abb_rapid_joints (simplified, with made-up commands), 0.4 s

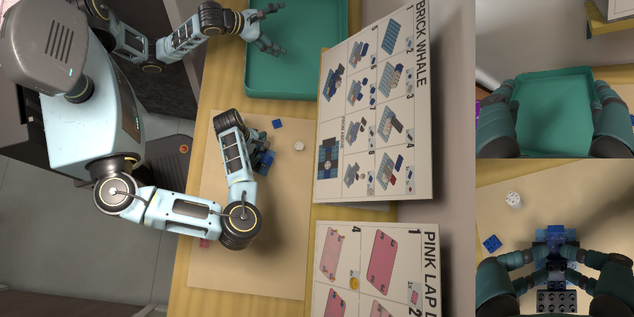R joints 84 35 -110 117 -129 87 38, 436 -150 80, 36 -28 -89, -61 -79 0, 12, tips 19 -14 109, 19 14 109, -19 21 108, -19 -16 108. L joints 17 3 -14 125 -5 -80 82, 577 155 277, 88 -7 -47, -22 -93 -28, 112, tips 19 66 131, 19 -66 131, -19 -66 131, -19 66 131. Torso joints 730. Base. Camera 308 -390 1147, 5 22 -97, 96 -27 -1
T_ROB_R: MoveAbsJ [83.6,34.8,-110.5,117.0,-128.6,87.5,38.0], v10, fine, tool0;
T_ROB_R: g_MoveTo 11.6;
T_ROB_R: Set_thumb [18.6,-14.2,109.1];
T_ROB_R: Set_index [18.6,13.6,108.9];
T_ROB_R: Set_middle [-18.6,20.5,108.3];
T_ROB_R: Set_ring [-18.6,-16.2,108.4];
T_ROB_L: MoveAbsJ [17.1,2.7,-14.3,124.7,-4.5,-79.6,82.2], v10, fine, tool0;
T_ROB_L: g_MoveTo 111.7;
T_ROB_L: Set_thumb [18.6,66.1,131.0];
T_ROB_L: Set_index [18.6,-66.1,131.0];
T_ROB_L: Set_middle [-18.6,-66.1,131.0];
T_ROB_L: Set_ring [-18.6,66.1,131.0];
Set_torso [730.5];
Set_base [0.0,0.0,0.0];

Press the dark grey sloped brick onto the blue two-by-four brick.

T_ROB_R: MoveAbsJ [85.4,34.8,-109.5,118.1,-127.7,88.3,36.1], v40, fine, tool0;
T_ROB_R: g_MoveTo 24.5;
T_ROB_R: Set_thumb [18.6,-20.1,109.3];
T_ROB_R: Set_index [18.6,20.6,109.1];
T_ROB_R: Set_middle [-18.6,19.5,108.8];
T_ROB_R: Set_ring [-18.6,-21.2,109.4];
T_ROB_L: MoveAbsJ [17.0,2.7,-14.3,124.8,-4.6,-79.5,82.2], v10, fine, tool0;
Set_base [0.1,-0.1,0.0];
